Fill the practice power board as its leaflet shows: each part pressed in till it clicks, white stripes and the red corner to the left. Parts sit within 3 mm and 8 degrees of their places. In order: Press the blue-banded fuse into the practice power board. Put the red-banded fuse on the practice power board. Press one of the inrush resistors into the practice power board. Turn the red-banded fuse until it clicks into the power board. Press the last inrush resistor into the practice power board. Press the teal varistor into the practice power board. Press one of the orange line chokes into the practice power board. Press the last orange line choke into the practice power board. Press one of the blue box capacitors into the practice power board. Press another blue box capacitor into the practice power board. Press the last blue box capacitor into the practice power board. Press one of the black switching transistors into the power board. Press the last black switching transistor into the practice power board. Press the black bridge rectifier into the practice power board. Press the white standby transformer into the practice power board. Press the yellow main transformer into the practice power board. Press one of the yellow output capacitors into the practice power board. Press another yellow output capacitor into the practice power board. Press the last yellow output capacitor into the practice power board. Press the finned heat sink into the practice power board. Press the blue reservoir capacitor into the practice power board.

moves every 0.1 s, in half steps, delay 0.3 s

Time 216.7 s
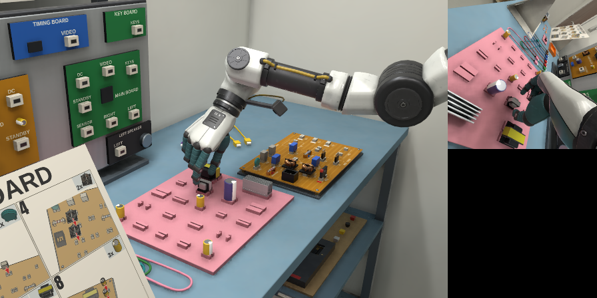C523 R496606473482598512446500416020t515522624i515571625m506543574r490541566l479540559e584552452

R500512497
R501508498
R501502498
R503500497
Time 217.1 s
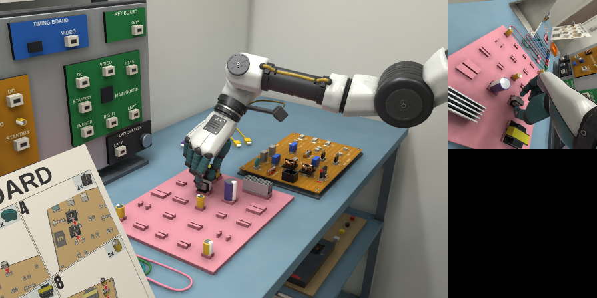C523 R496609473482598512445500416015t515526624i515568625m506543573r490540566l479539559e584552452

hold
hold
hold
Rt500504500i500496500
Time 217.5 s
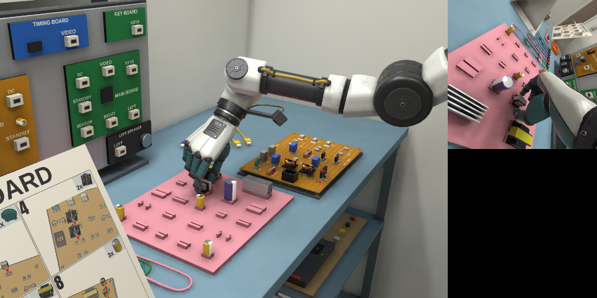C523 R496610473482598512446500416018t515524624i515570625m506543574r490540566l479539560e584552451

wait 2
Rt500503500i500496500
Ri500496500
Rt500503500i500496500
Rt500503500i500496500
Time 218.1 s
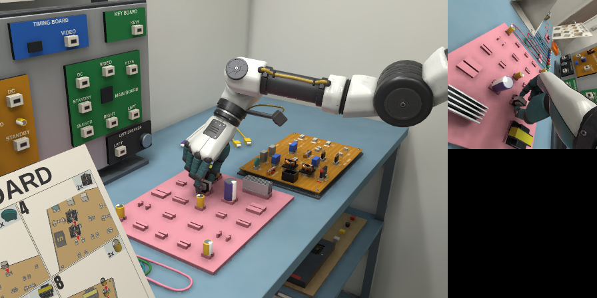C523 R496610473482598512446500416012t515527624i515567625m506543574r490540566l479539560e584552451

Rt500499500i500499500
Rt500504499i500495498m500500499r500500499l500500499
Rt500509498i501490497m500500497r500500497l500500497
Rt501512497i502488496l501500497
Rm500500497r500500497
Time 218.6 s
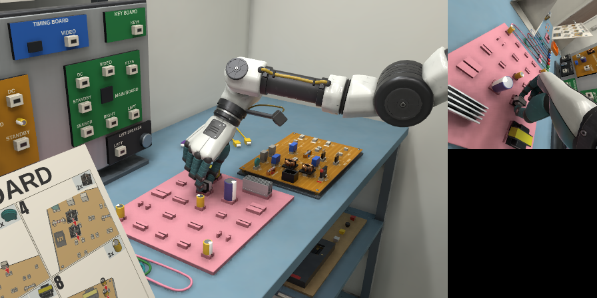C523 R496610473482598512446500416010t515528624i515564626m506543574r490540566l479539560e584552451

Rt501512497i502488497m500500497r500500497l501501498
R501492498m500500497l501500498
R503484500m500500497r500500497l500500498
R507466504500504500500m500500497r500500497l500500498
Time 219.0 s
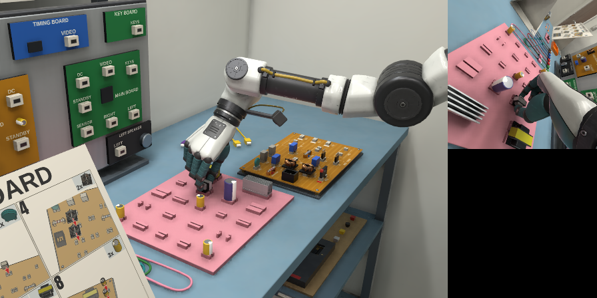C523 R496610473482598512446500416008t515530624i516562625m507544571r490540563l479539557e584552451

R516452509500512500500
R533446523500522500500m500500497r500501497l500501498
R551450536500532500500
R562460545500538500500m500500497l500501498
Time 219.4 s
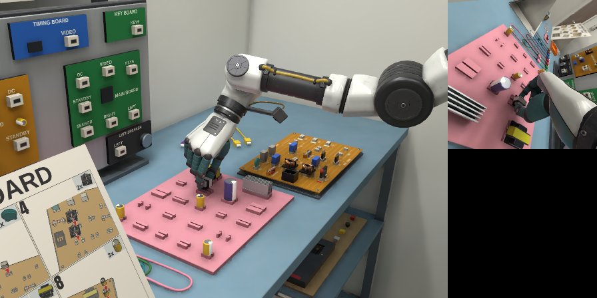C523 R497606474482598512444500417008t515530624i516562625m507544567r490540560l479540554e587554452

R562474545500538500500m500501498r499501499
R561486546500538500500
R559490545500538500500
R559494545500538500500m500501499r500501499l500501499
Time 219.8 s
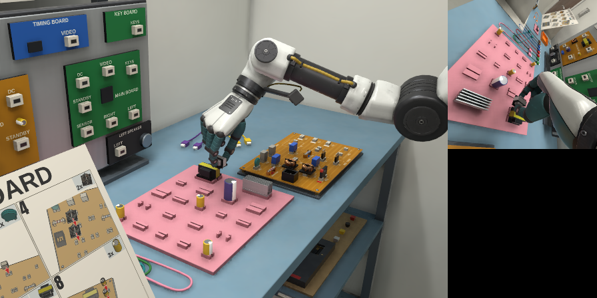C523 R507598481485598516427500432008t515530624i516562625m507544564r490541557l479541552e601562458

R559496545500538500500
R561496546500538500500
R562496547500538500500
R561496546500538500500
